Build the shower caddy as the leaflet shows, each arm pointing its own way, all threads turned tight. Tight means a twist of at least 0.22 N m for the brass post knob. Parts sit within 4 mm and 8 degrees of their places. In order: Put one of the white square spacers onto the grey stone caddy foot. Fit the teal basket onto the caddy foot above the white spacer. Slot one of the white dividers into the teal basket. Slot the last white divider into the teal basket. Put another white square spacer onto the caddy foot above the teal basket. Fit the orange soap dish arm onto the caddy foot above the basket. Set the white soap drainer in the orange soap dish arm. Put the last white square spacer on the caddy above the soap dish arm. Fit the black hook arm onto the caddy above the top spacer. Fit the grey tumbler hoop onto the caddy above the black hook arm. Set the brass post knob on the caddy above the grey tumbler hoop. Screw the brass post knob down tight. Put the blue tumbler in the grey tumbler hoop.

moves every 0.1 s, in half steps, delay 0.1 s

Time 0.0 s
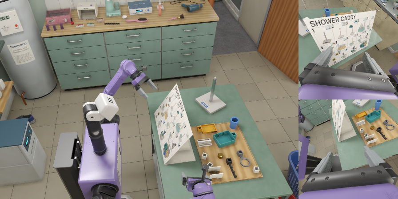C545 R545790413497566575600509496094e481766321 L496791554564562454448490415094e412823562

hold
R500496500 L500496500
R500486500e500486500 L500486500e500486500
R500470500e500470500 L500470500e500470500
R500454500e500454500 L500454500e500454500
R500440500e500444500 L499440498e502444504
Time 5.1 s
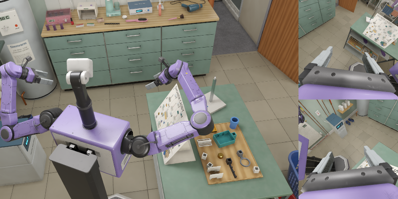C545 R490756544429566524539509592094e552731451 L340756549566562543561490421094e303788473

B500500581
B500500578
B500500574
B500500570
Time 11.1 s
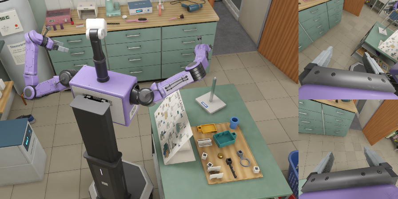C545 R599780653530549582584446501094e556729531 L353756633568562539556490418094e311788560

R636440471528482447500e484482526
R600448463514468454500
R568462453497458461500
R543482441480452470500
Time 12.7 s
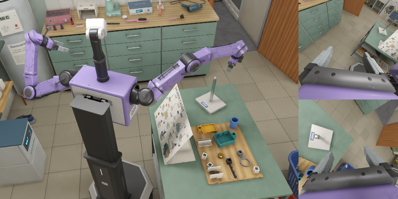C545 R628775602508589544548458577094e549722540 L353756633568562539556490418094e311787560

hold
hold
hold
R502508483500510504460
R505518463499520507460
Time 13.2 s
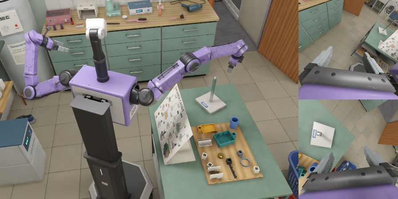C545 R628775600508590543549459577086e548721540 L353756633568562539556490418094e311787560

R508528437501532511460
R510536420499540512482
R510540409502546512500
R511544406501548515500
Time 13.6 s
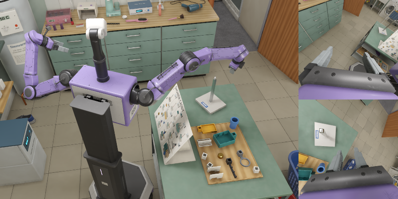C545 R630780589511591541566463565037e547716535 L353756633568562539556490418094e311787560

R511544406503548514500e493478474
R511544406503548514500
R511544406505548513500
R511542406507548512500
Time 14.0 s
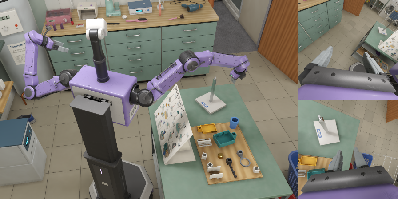C545 R631788574515591539584468543037e546713531 L353756633568562539556490418094e311788560

R511544406507548512500
R513544405508548511500
R513544405508548511500
R512544403510548511500
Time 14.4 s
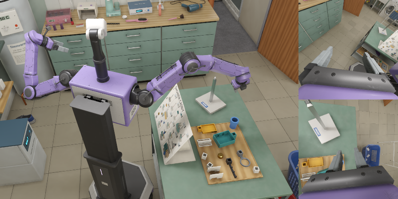C545 R634795558519590539595472517037e547712525 L353756633568562539556490418094e311788560

R513544405510548511500
R512544403512548510500
R512544403511548508500
R512544403513548507500
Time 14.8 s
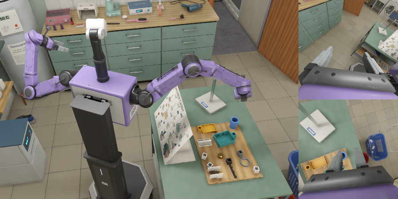C545 R636802542525589539597478489037e549712519 L353756633568562539556490418094e311788560

R514544402512548505500
R514544402514548504500e514514466
R514546402514548504500e515518476
R514546402514548504500e516522487
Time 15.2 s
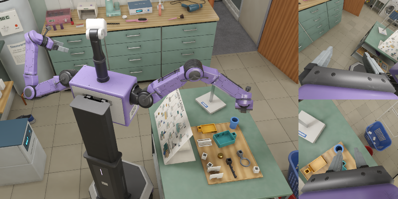C545 R638809526533587538591483462037e551715513 L353756633569562539556490418094e311787560

R516544401514548501500e516526487
R516544401513548500500e518528486
R515544399512548498500e517530482
R515544399512548498500e519532481
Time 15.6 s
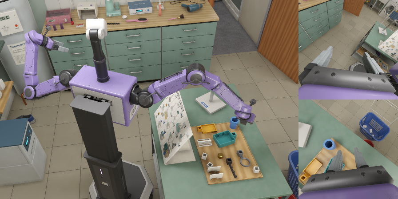C545 R640816510542584535577487437037e553719510 L353756633568562539556490418094e311788560

R514544398514548497500e520536478
R514544398513548495500e517536473
R516544397512548493500e518540475
R516544397512548493500e517542473
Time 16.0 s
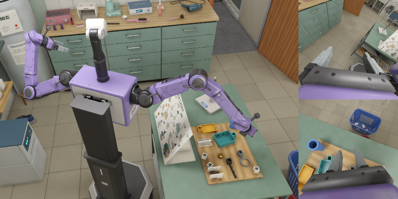C545 R643824494552580528557492418037e557725506 L353756633568562539556490418094e311788560

R516544397511548492500e517546473
R515544395511548492500e516548474
R515544395511548490500e514550470
R514544393511548490500e512552467
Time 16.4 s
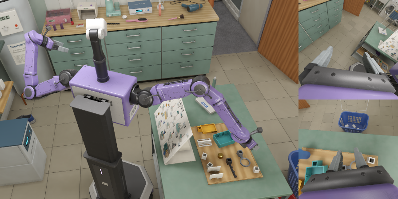C545 R645831477562576518532496406037e559733502 L353756633569562539556490418094e311788560

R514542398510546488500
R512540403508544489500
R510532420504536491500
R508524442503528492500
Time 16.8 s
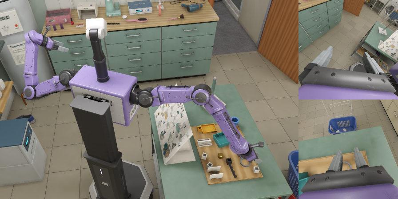C545 R647838460569572506508500400037e561741496 L353756633569562539556490418094e311787560

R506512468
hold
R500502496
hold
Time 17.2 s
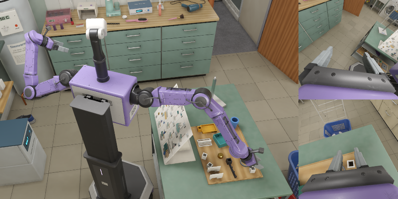C545 R648839456571570501501500400037e561744494 L353756633568562539556490418094e311787560

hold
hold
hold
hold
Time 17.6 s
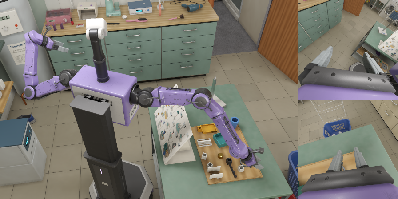C545 R648840456571570501501500400037e561744494 L353756633568562539556490418094e311787560

R478516501
R456534503
R437556501
R436566502
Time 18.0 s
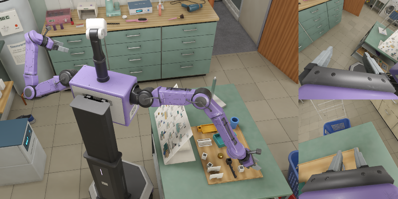C545 R643844456571570501501500400037e561744494 L353756633568562539556490418094e311787560

R453564500
R473554501
R491534500
hold
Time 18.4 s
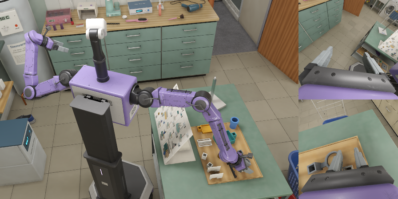C545 R637853457571570501501500400037e561748492 L353756633568562539556490418094e311787560

R497506499501502502500
hold
hold
hold
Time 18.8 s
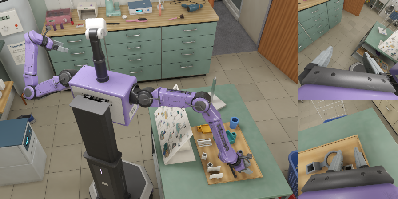C545 R636853457571570501501501400037e561748491 L352756633569562539556490418094e311787560

R499488498
R499468498
R502442499
R502430499
R501436502
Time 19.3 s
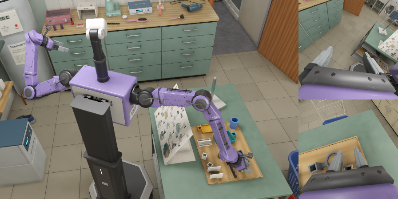C545 R637848456571571501500501400037e561742495 L353756633568562539556490418094e311787560

R500452500
hold
R502490499
hold
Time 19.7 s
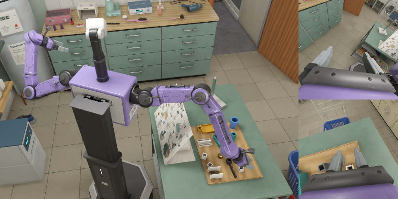C545 R636840457571571501500501400037e560738497 L353756633568562539556490418094e311787560

hold
hold
hold
hold
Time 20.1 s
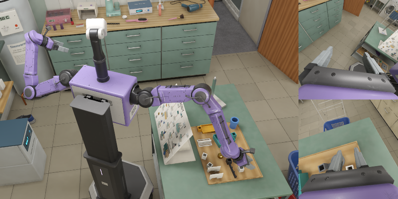C545 R636840457571571501500501400037e560738497 L353756633568562539556490418094e311787560

R500500500
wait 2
R491500505500490500507
R485500510500478500500
R474500516500466500500e502508499
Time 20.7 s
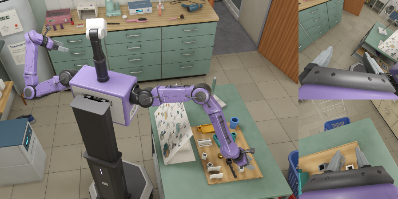C545 R636840457571571504505501400044e560738496 L353756633568562539556490418094e311787560

R467500520500456500500e503512501
R461500521500452500500
R458500524500450500500
R458500522500450500500
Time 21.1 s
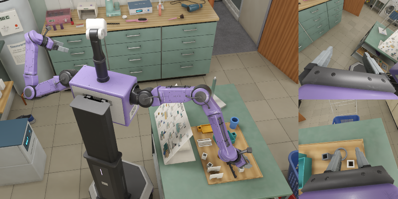C545 R630840460568571521530500405044e560740496 L353756633568562539556490418094e311788560

R458500522500448500500
R458500522500448500500
R456502523500448500500
R456500523500448500500
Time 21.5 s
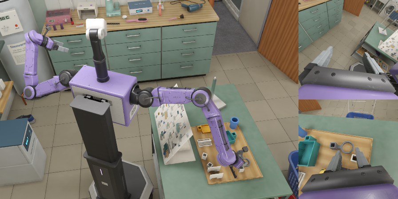C545 R623840464559571539556500417044e560742494 L353756633568562539556490418094e311788560

R456500523500450500500
R455500522501450502500
R455500522501450502500
R456500519500448500500
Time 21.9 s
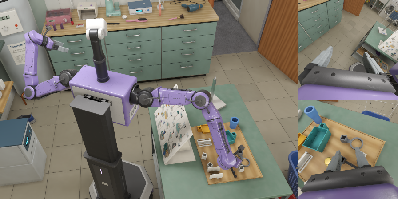C545 R616840468545571554577500436044e560744492 L353756633568562539556490418094e311788560

R453500518500448500500
R453500518502448499500
R453500518502450499500
R453500518501450502500
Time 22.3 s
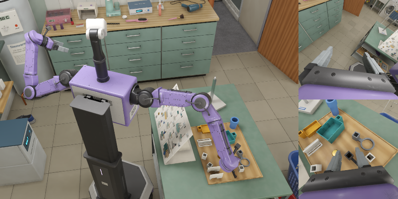C545 R608840471528571565592500461044e560747490 L353756633568562539556490418094e311788560

R453500518500450500500
R453500518500448500500
R452500516500448500500
R454500515500448500500
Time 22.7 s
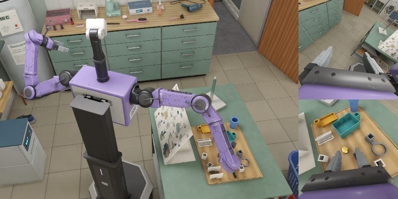C545 R600840474508571570599500489044e560748489 L353756633568562539556490418094e311788560

R453500514500450500500
R453500514501450502500
R453500514501450502500
R453498514500448500500
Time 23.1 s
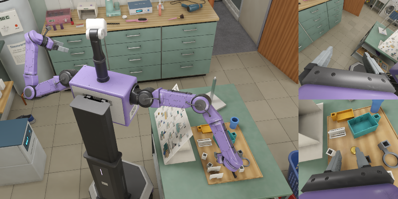C545 R593840476487571570598500518044e560749490 L353756633568562539556490418094e311788560

R452500512500448500500
R451498510500448500500
R454500511500448500500
R455498510500450500500
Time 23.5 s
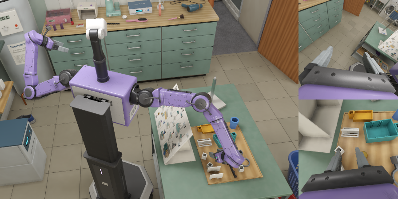C545 R585840478468571563589500546044e561747492 L353756633568562539556490418094e311788560

R455500508500450500500
R455500508500450500500
R455500508500448500500
R455500508498448501500
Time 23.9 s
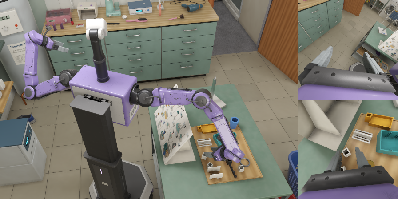C545 R577840479452571552573499569044e561745496 L353756633568562539556490418094e311788560

R456498507498448501500
R458498506498452501500
R463498506501454502500
R469500505501462502500
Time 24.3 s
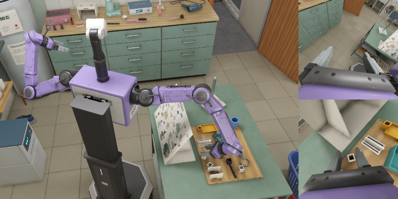C545 R570840481439571536550500586044e562741502 L353756633568562539556490418094e311788560

R477500503500472500500
R488500502500484500500
R494500501
hold
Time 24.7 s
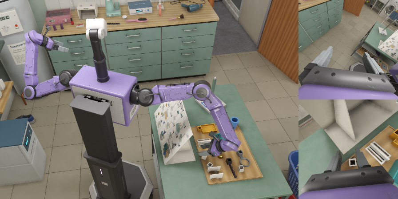C545 R567840481435571528539500592044e562740505 L353756633568562539556490418094e311788560

hold
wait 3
R513518500500502500500
R526538498500506500500
R535558497500508500500
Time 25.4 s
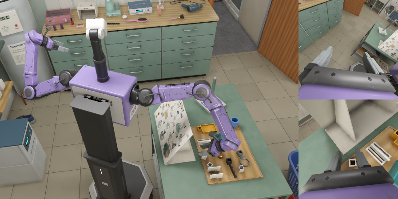C545 R568841481435571528539500592044e562742503 L353756633568562539556490418094e311788560

R532566497
R522560499
R512546501499502498500
R504528500499502498500
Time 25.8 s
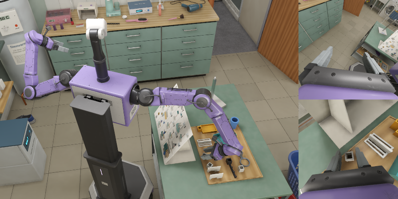C545 R573851481435570530542500591044e562751496 L353756633568562539556490418094e311788560

hold
R500504500
hold
hold
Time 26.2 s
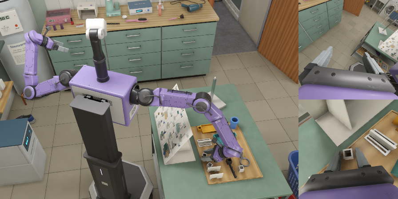C545 R573854481436571530543500590044e562752495 L353756633568562539556490418094e311788560

R500500500500500500460
R500500500500500500460
R500500500500500500473
hold
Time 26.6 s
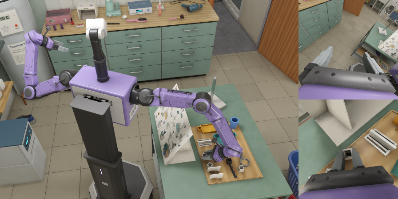C545 R573854481436571530543500590025e562752495 L353756633568562539556490418094e311788560

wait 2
R500486504
R502460512500502500500
R505434536500504500500
R510416565500508500500
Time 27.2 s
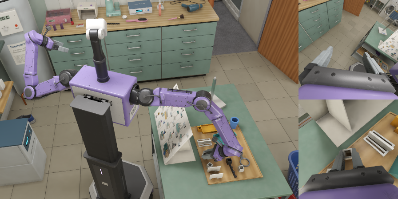C545 R574849482437571531544500590025e562748498 L353756633568562539556490418094e311788560

R513412593500512500500
R518414611501514502500
R519418621501516502500
R521422625501518502500
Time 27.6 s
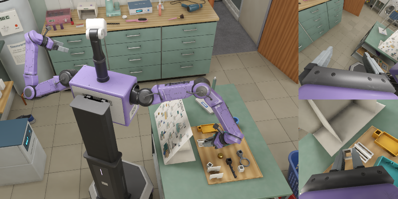C545 R576835499439571535550500587025e561735509 L353756633568562539556490418094e311788560

R520424627501518502500
R521424629501518502500
R521424629503518501500
R523424628502518499500
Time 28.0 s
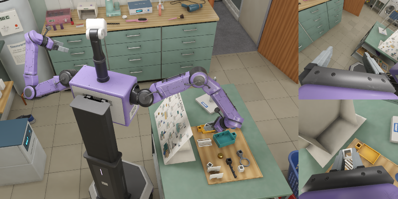C545 R580823520443571541558500581025e556724517 L353756633568562539556490418094e311788560

R523424628502518499500e466450538
R523424628500518500500
R521426629501518502500
R522428631501518502500
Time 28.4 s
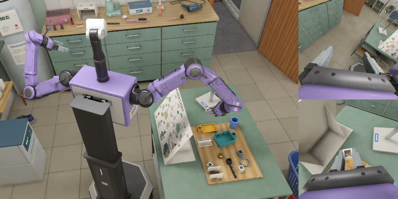C545 R583810541447571546566500575025e550715523 L353756633568562539556490418094e311788560

R522430631503518501500
R523432633502518499500e476476531
R523436633502518499500e478482534
R525442636500518500500e480490540
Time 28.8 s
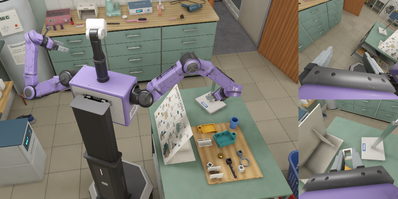C545 R587799562452571552573500568025e546711527 L353756633568562539556490418094e311787560

R524448639500518500500e485500540
R525454641500520500500e488506542
R524460639502520499500e492512545
R524466635502520499500e495518546
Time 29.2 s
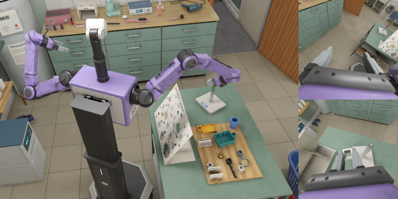C545 R591791585457571556580501560025e544712534 L353756633568562539556490418094e311788560

R521476618502516499500e497522542
R517484593502514499500e501522536
R512490561
R506496533
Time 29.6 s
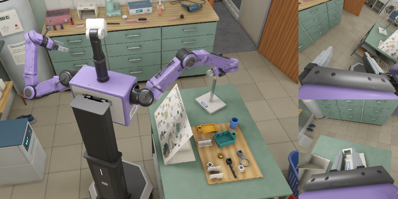C545 R594788602462571560585500553025e543715540 L353756633568562539556490418094e311788560

hold
hold
hold
hold
hold
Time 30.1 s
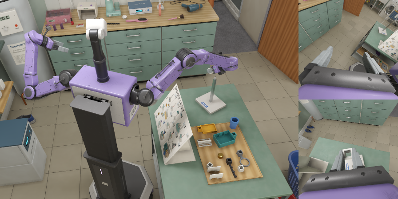C545 R594788604463571560585500553025e543715541 L353756633568562539556490418094e311788560

hold
R514500497
R528500497
R534500496
R532500497
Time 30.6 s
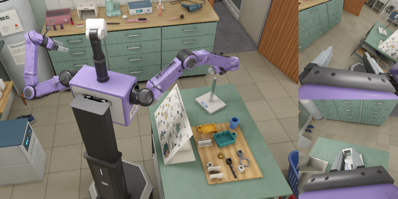C545 R597788603463571560585500553025e546718541 L353756633569562539556490418094e311788560

R521500498500502500500
hold
hold
hold
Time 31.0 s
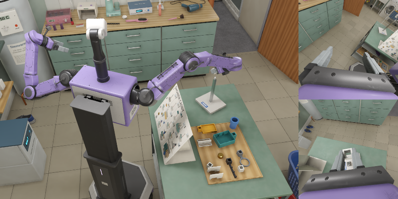C545 R600788603463571560585500552025e547720540 L353756633568562539556490418094e311788560

hold
hold
hold
R506502481
